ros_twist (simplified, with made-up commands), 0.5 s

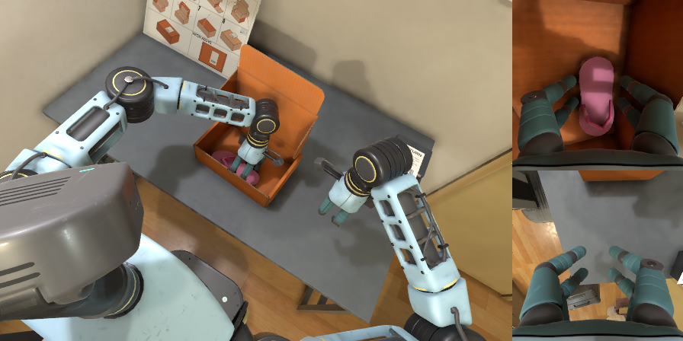R 415 -231 961, 0 0 -100, 100 -9 0, 30, tips 19 -23 131, 19 23 131, -19 23 131, -19 -23 131. L 454 19 788, -26 2 -97, -96 8 26, 58, tips 19 38 131, 19 -37 131, -19 -38 131, -19 38 131. Base. Camera 107 -132 1564, 42 14 -90, 51 -85 11

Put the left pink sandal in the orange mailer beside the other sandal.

right_twist: {linear: {x: 0.000, y: 0.000, z: 0.000}, angular: {x: 0.00, y: 0.00, z: 0.00}}
right_gripper: {position: 0.030}
right_thumb: {thumb_x: 0.000, thumb_y: 0.000, thumb_z: 0.000}
right_index: {index_x: 0.000, index_y: 0.000, index_z: 0.000}
right_middle: {middle_x: 0.000, middle_y: 0.000, middle_z: 0.000}
right_ring: {ring_x: 0.000, ring_y: 0.000, ring_z: 0.000}
left_twist: {linear: {x: 0.002, y: 0.005, z: 0.152}, angular: {x: 0.00, y: 0.00, z: -0.02}}
left_gripper: {position: 0.071}
left_thumb: {thumb_x: 0.000, thumb_y: 0.018, thumb_z: 0.000}
left_index: {index_x: 0.000, index_y: -0.019, index_z: 0.000}
left_middle: {middle_x: 0.000, middle_y: -0.019, middle_z: 0.000}
left_ring: {ring_x: 0.000, ring_y: 0.019, ring_z: 0.000}
cmd_vel: {linear: {x: 0.000, y: 0.000}, angular: {z: 0.000}}
